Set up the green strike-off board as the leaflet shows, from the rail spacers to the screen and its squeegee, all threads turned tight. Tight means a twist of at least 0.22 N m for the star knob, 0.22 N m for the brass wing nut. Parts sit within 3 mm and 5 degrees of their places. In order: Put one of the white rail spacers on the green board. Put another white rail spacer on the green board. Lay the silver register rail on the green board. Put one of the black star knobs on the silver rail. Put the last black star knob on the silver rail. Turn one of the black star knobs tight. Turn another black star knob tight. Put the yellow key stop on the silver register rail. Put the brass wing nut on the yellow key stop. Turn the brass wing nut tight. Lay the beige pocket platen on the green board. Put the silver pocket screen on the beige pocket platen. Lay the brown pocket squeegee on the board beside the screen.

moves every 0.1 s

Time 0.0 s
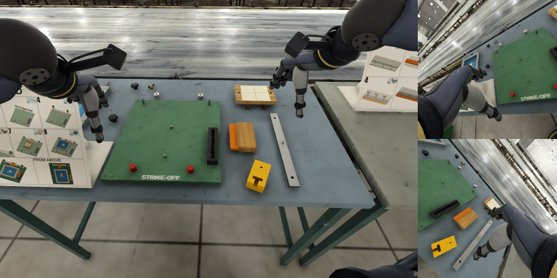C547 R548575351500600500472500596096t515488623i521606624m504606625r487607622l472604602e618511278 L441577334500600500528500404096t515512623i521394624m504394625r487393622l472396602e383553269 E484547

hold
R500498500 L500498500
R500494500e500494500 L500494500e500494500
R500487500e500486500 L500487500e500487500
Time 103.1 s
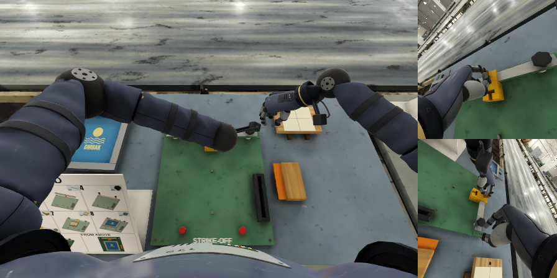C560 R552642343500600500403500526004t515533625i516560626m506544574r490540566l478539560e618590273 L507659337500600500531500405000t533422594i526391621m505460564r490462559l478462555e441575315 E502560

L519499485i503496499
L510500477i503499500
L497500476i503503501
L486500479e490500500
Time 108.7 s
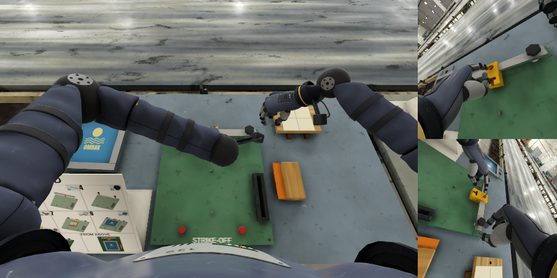C560 R552642344500600500403500526004t515533625i516560626m506544574r490540566l478539560e617590274 L505653326500600500531500405000t533422594i534384619m505460564r490462559l478462555e438578314 E502560

L501490505i493507504
L504497505500500500500
L504500502
R501500499 L503500500i500501500
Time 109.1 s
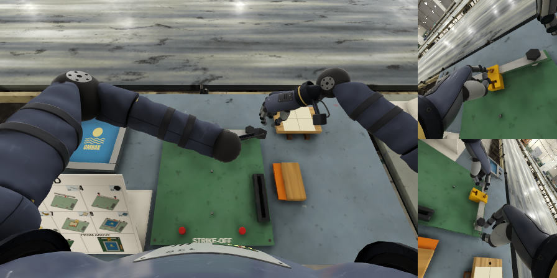C560 R552642344500600500403500526004t515533625i516560626m506544574r490540566l478539560e617590273 L507651327500600500531500405000t533422594i529390622m505460564r490462559l478462555e439577314 E502560

hold
hold
L499500500
hold
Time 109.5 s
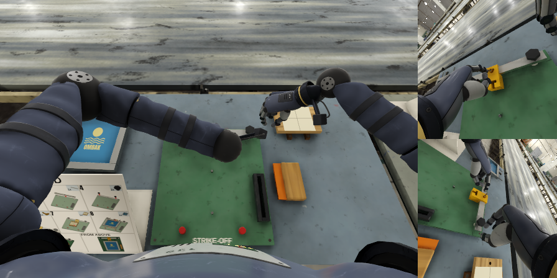C560 R552642344500600500403500526004t515533625i516560626m506544574r490540566l478539560e618590273 L507651327500600500531500405000t533422594i529390621m505460564r490462559l478462555e439577314 E502560

R496500500500498500500 L498496501500501500500e497493502
R488501501500493500500 L494489502500504500500
R476503503500487500500 L482482507498510500500
R463505504500481500500 L467477513497519499500
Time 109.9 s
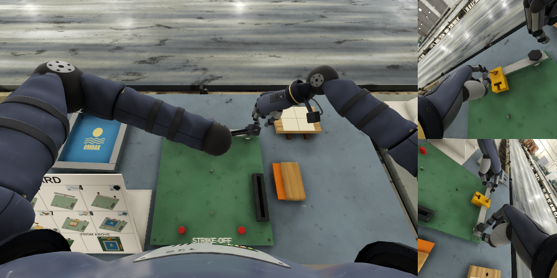C560 R544644345500600500401500512004t515533625i516560626m506544574r490540566l478539560e613591278 L501646330500600499519499402000t533422594i529390621m505460564r490462559l478462555e432572316 E502560

R456506505500478500500 L458474516496524499500e438461493
R453506505500476500500 L455474516496526499500e436458485
R455505504500475500500 L456475515497527500500e438462477
R456504504500476500500 L455475513498528500500e441465469
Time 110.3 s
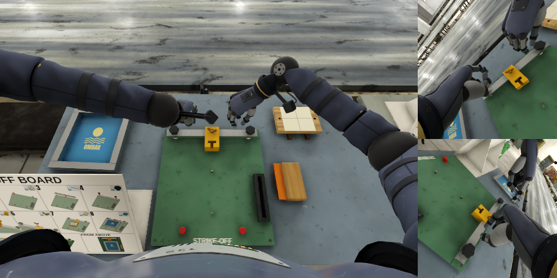C560 R525646346499600500403499475004t515533625i516560626m506544574r490540566l478539560e596594291 L482634336499600494479494402000t533422594i529390621m505460564r490462559l478462555e406555309 E502560

R457504504500476500500 L455477509500528499500e446470463
R456504504500476500500 L456480504503527498500e451475459
R461505503500480500500 L459486495503525499500e459485459
R472507503501485500500 L465491484501522500500e464496459
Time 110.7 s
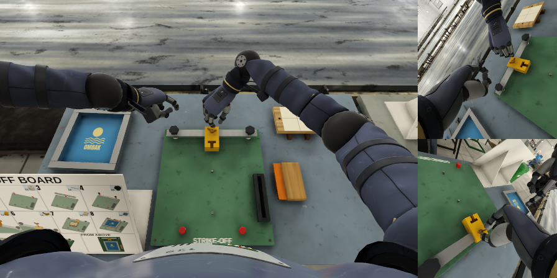C560 R509648348499600499415499447004t515533625i516560626m506544574r490540566l478539560e574592302 L465627337498600497446497416000t533422594i529390621m505460564r490462559l478462555e384544292 E502560

R485507502501491500500 L470495479497521503500e474500466
R495503500 L473496479493522507500e484498476
L474496484492524509500e489497483
L473496491494526507500e492495487
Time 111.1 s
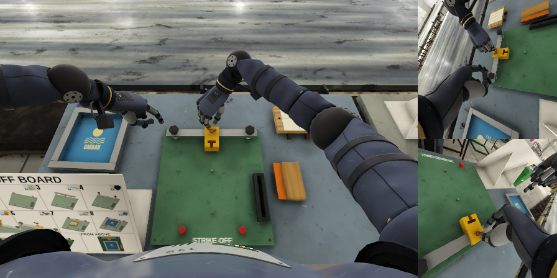C560 R504650349500600500420499440004t515533625i516560626m506544574r490540566l478539560e567591304 L450625328487599491420484443000t533422594i529390621m505460564r490462559l478462555e375544279 E502560

L471498501497526503500e494500489
L472502510499526499500e495505492
L476507520501526494500e499511500
L482512530503525491500e507514514
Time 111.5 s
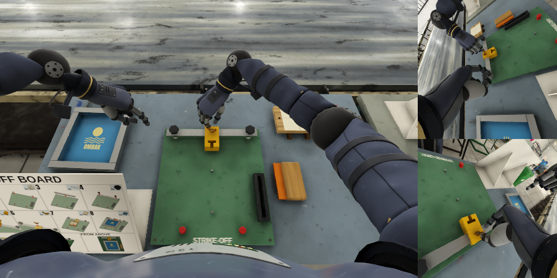C560 R504649349500600500420500440004t515533625i516560626m506544574r490540566l478539560e568591304 L440625333488599496405487473000t533422594i529390621m505460564r490462559l478462555e373545276 E502560

L489520536502522491500
L495524539501518492500
L498523533501513495500
L500518522501508497500
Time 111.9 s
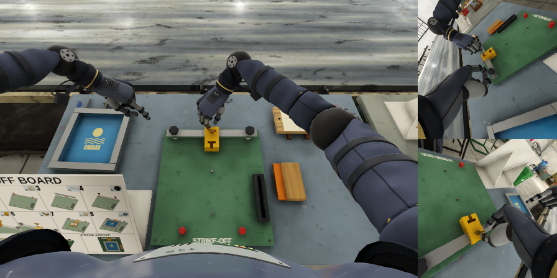C560 R504650348500600500420500440004t515533625i516560626m506544574r490540566l478539560e567591303 L437635348499600499400499500000t533422594i529390621m505460564r490462559l478462555e381555288 E502560

L500511511501504499500
L500505503501502500500
hold
hold
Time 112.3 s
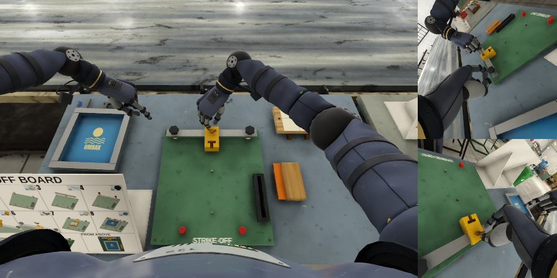C560 R504650349500600500420500440004t515533625i516560626m506544574r490540566l478539560e567591304 L437639351500600500400500504000t533422594i529390621m505460564r490462559l478462555e384558291 E502560

hold
hold
R500504500
R500509500500500499500
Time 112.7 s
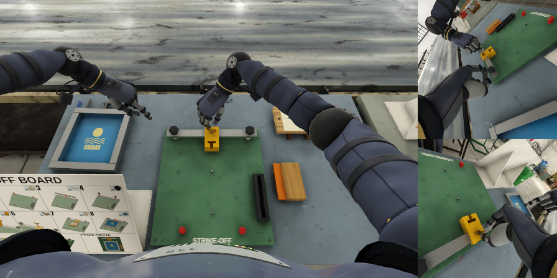C560 R504652349500600500420500441004t515533625i516560626m506544574r490540566l478539560e567591304 L437639351500600500400500504000t533422594i529390621m505460564r490462559l478462555e384557291 E502560

R500514500500501499500
R499516500
R500514500
R500510500
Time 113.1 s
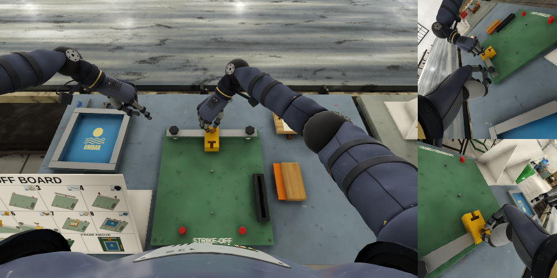C560 R504658349500600500419500441004t515533625i516560626m506544574r490540566l478539560e564593303 L437639351500600500400500504000t533422594i529390621m505460564r490462559l478462555e384557291 E502560

R500505500
hold
hold
R500499500500520500500
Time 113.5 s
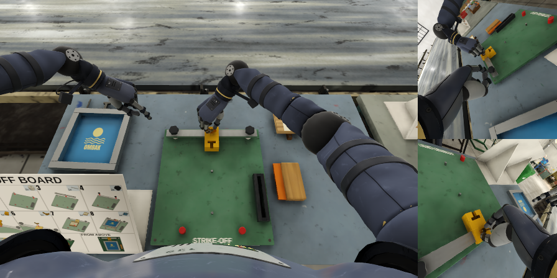C560 R504658349501600500417500444004t515533625i516560626m506544574r490540566l478539560e563593303 L437639351500600500400500504000t533422594i529390621m505460564r490462559l478462555e384557291 E502560

R501500500500540500500
R502500499500547500500e547517478
R502499499501547500500
R501500500501546501500
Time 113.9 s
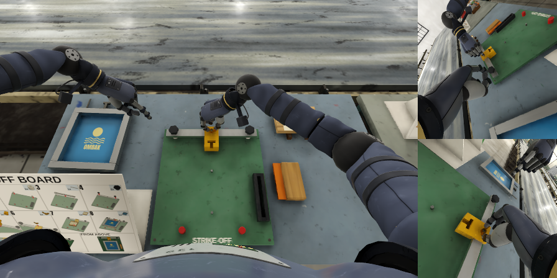C560 R504658349501600500401501511006t510532624i516563626m506544574r490540566l478539560e581599295 L437638351500600500400500504000t533422594i529390621m505460564r490462559l478462555e383557291 E502560

R500500501500546501500t505501500i499498499e517521473
R500500501500546500500t507501500
R501500501501546500500t509502500i499498499e497525475
R502500501501546500500t511502500
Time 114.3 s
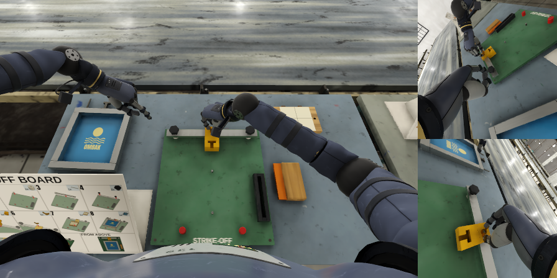C560 R504658348500600499430501571006t507531624i517561626m506544574r490540566l478539560e585609284 L437638351500600500400500504000t533422594i529390621m505460564r490462559l478462555e384557291 E502560

R502500501501548500500t512503500i498498499
R502500502501549499500t513503500
R502500501500548499500t515503500e466516489
R503499501501533499500t516504500
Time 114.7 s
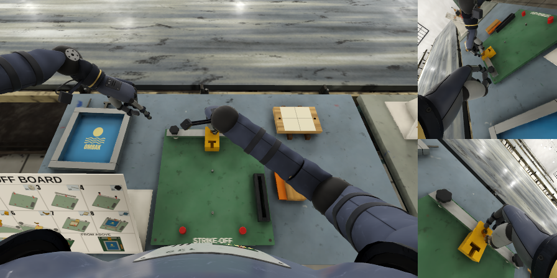C560 R504658348499600499489501599005t503532623i517561625m506544574r490540566l478539560e573618276 L437638351500600500400500504000t533422594i529390621m505460564r490462559l478462555e384557291 E502560

R503499501501514499500t520504500
R504499500t522505500i497499500
Rt524506500
R504499500500501499500t525506500i496499500 L501499499
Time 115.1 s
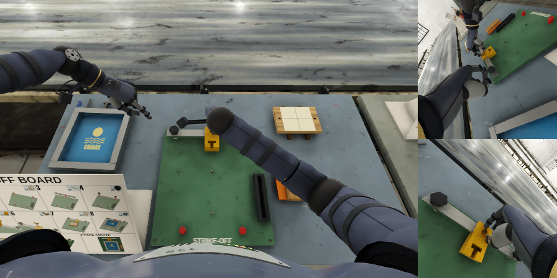C560 R504658348499600500494500600005t503532623i517561626m506544574r490540566l478539560e571619275 L437638351500600500400500504000t533422594i529390621m505460564r490462559l478462555e384557291 E502560

R504500500500485499500t527506500
R504500500500464499500t528507499
R503500500500454500500t527508498
R502499500500453500500t525508497i497498499
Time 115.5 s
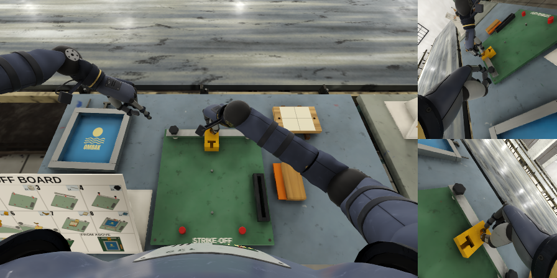C560 R504658349500600500443501582006t517532624i515562626m506544574r490540566l478539560e580614279 L437638351500600500400500504000t533422594i529390621m505460564r490462559l478462555e383557291 E502560

R501494500500468500500t521508497e520477518
R499488499500487501500
R498481499t515507497
R497477498t512508497i498495498
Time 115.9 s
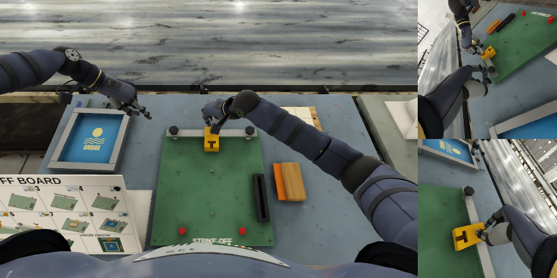C560 R504653349500600500427500569001t534536623i515561626m506544574r490540566l478539560e587607284 L437638351500600500400500504000t533422594i529390621m505460564r490462559l478462555e384557291 E502560

R499485498t501505499i499497499
Rt486496502i499500500
R500500501t484494502i500501500
R500500501t487495502i500501500
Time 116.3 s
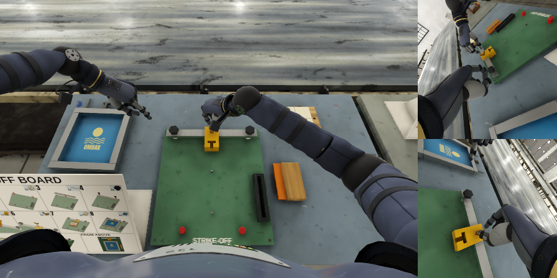C560 R504651349500600500428500569002t522534624i516560625m506544574r490540566l478539560e587606285 L437638351500600500400500504000t533422594i529390621m505460564r490462559l478462555e384557291 E502560

Rt491498501
hold
Rt497500500
hold
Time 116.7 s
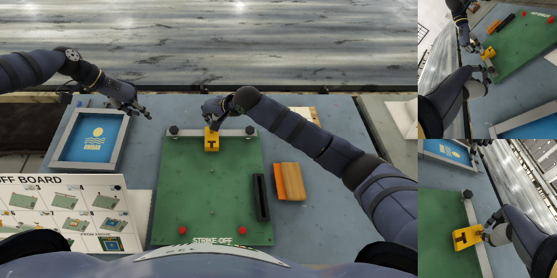C560 R504651349500600500427500569004t515533625i516560625m506544574r490540566l478539560e587606285 L437638351500600500400500504000t533422594i529390621m505460564r490462559l478462555e384557291 E502560

Rt499499500i500503501m500500501
Rt499486502i499515501m499501506r500500503
Rt499464500i500542496m498520531r499503520l501499511
Rt500448492i500558486m497558540r495536546l498513536
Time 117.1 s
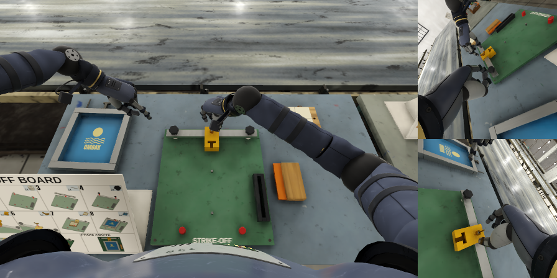C560 R504651349500600500427500569026t514520627i515576626m506546584r490540571l479539562e587606285 L437638351500600500400500504000t533422594i529390621m505460564r490462559l478462555e384557291 E502560

Rt499450485i502552482m498581526r495575541l493553543
Rt500465484i503530485m500564506r497581520l490581517
Rt500480487i503511493r501558494l492569493
Rt501491492i504505496m501513494r503524490l497539479
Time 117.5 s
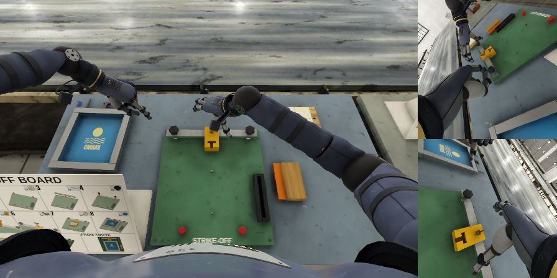C560 R504651349500600500427500569096t514466609i518628609m504625611r486624609l469616593e587606285 L437638351500600500400500504000t533422594i529390621m505460564r490462559l478462555e384557291 E502560

Rr502510494l500513488
R503500501500501500500t500503502i502499501m500502500r501500502l502502498
R511501503500503500500t500507505i501496503m500498502
R523502505500506500500t500501501i500499501m500499501r500498501l501499501
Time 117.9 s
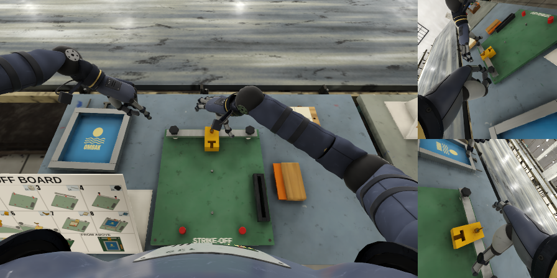C560 R506651349500600500429500570096t515467610i521628609m504629610r488628608l470622587e588606285 L437638351500600500400500504000t533422594i529390621m505460564r490462559l478462555e384557291 E502560

R536502507500510500500t500503502i500498501m500499500r500498501l500499501
R544503509500512500500t500510506i500495503m500497501
R547504510500513500500t500500501i500499501m500499501
R547504511500513500500t500504502i500498501m500498501
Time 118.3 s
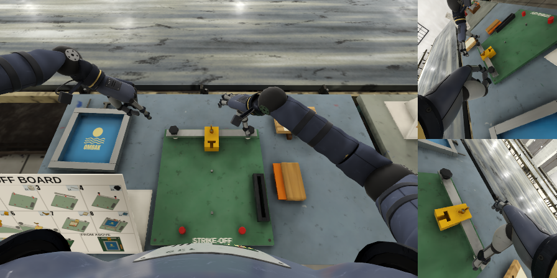C560 R527653354500600500444500583096t515473613i521625611m504626611r488626609l470621588e597606279 L437638351500600500400500504000t533422594i529390621m505460564r490462559l478462555e383557291 E502560

R547504511499513500500t500494496i500502500m500500501
R548503511499513500500t500499500i500500501
R548503510500513500500t500506504i500497502m500499501
R547503510500513500500t500498499i500499500m500499501
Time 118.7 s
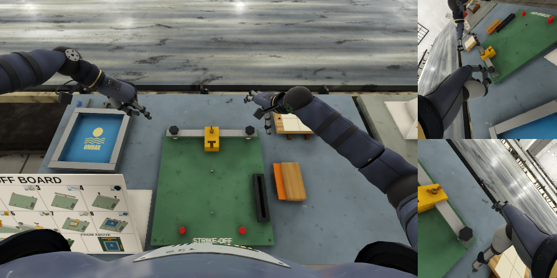C560 R548654358499600499462500592096t515474614i521623612m504626612r488626609l470621588e606604273 L437638351500600500400500504000t533422594i529390621m505460564r490462559l478462555e384557291 E502560

R547502510500513500500e516492491
R547503510500513500500e515491492
R547503511500513500500i500501500
R547502511500513500500
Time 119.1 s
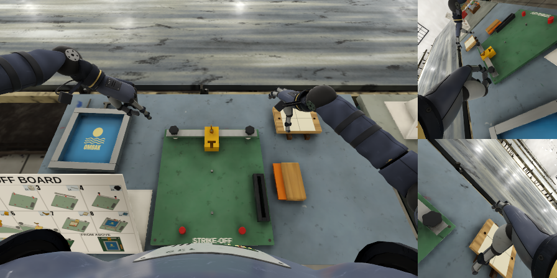C560 R569655363498600499481501598096t515469611i521625611m504625612r488626609l470621588e612600270 L437638351500600500400500504000t533422594i529390621m505460564r490462559l478462555e384557291 E502560

R547502510500513500500
R545503510500513500500
R537506508500510500500
R526507506501507500500
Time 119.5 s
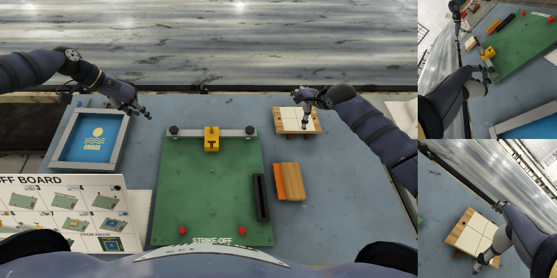C560 R587657367498600499498501600096t515469611i521625611m504625612r488626609l470621588e614598268 L437638351500600500400500504000t533422594i529390621m505460564r490462559l478462555e384557291 E502560

R512505503
R503501500
hold
hold
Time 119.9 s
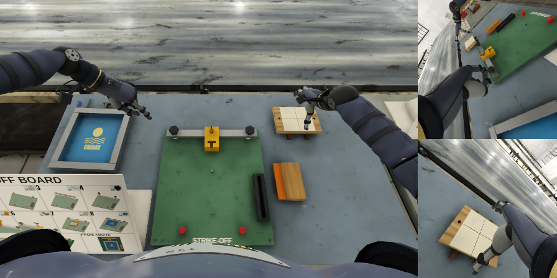C560 R589658368498600500500500600096t515469611i521625611m504625612r488626609l470621588e615598267 L437638351500600500400500504000t533422594i529390621m505460564r490462559l478462555e384557291 E502560

R499506499500501500500
R499513499
R499521499500500499500
R500526499500500499500
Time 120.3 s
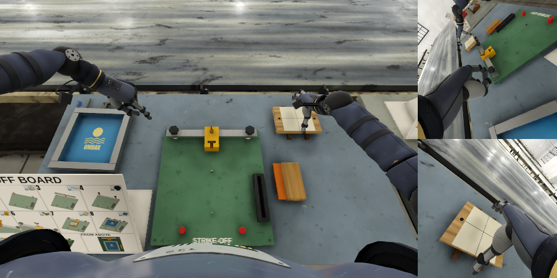C560 R589665367499600500500500600096t515469611i521625611m504625612r488626609l470621588e613600267 L437638351500600500400500504000t533422594i529390621m505460564r490462559l478462555e384557291 E502560

R499522499
R500514499
R500507499
hold
